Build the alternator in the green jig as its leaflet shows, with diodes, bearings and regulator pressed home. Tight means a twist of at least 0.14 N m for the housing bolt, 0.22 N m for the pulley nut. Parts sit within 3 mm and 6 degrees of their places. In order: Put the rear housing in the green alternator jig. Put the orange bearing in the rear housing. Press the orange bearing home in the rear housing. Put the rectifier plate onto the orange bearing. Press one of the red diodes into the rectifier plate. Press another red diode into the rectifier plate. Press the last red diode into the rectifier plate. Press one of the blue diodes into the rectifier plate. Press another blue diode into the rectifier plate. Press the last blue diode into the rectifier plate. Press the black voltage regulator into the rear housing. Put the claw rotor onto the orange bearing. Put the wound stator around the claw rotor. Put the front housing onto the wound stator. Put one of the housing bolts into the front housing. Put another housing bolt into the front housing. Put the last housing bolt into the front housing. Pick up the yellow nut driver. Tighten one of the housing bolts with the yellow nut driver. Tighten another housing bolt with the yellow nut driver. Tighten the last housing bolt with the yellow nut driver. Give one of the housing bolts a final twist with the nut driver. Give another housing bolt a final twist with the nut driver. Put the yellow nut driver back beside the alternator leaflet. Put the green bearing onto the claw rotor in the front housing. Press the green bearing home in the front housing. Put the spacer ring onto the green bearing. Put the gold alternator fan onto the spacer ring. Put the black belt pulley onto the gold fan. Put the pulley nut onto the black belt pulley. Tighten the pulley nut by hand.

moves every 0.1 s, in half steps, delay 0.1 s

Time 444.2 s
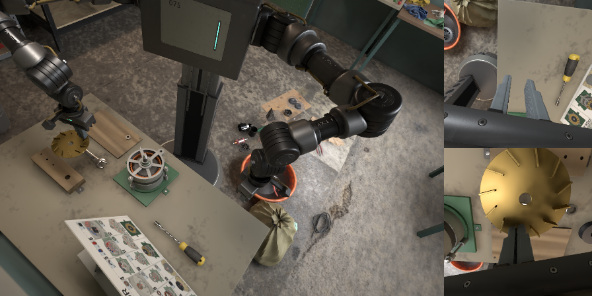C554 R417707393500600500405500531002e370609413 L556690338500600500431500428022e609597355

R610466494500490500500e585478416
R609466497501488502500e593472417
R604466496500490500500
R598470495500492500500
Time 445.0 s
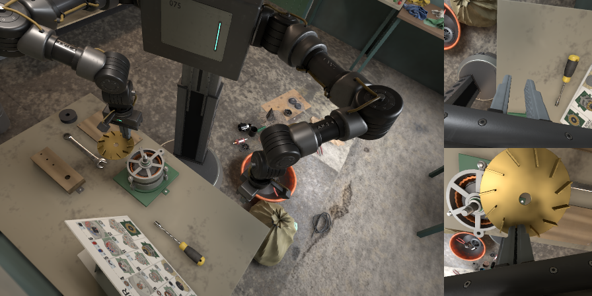C554 R454697391500600500402500520002e400601389 L556691337500600500431500428022e609597355

R501510502e508500497
R500506500e497502500
Re500502500
R499500498
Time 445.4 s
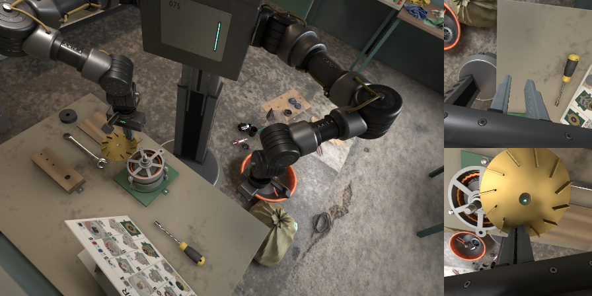C554 R455699391500600500402500520002e401601389 L556690337500600500431500428022e609597355

hold
hold
hold
R506498501
R512498499
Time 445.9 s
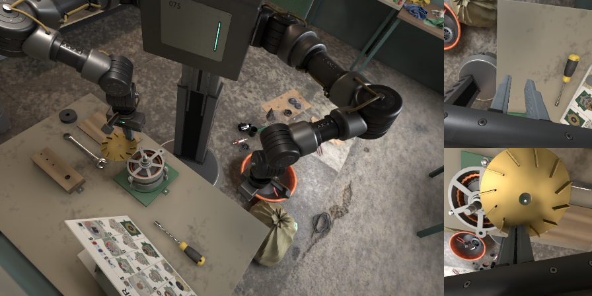C554 R455699391500600500402500520002e401602389 L556690337500600500431500428022e609597355

R525498497
R535498494
R546498491
R553498491
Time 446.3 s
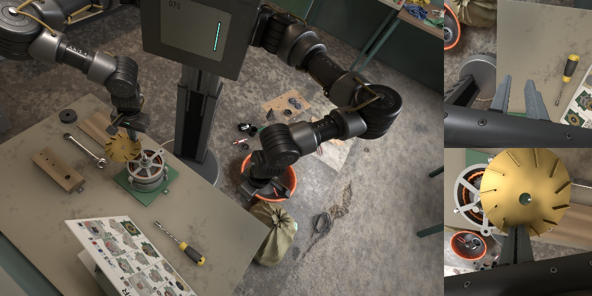C554 R461699389500600500402500520002e408602386 L556690337500600500431500428022e609597355

R554498493498500501500
R553498491
R548498492
R540498493e542494489
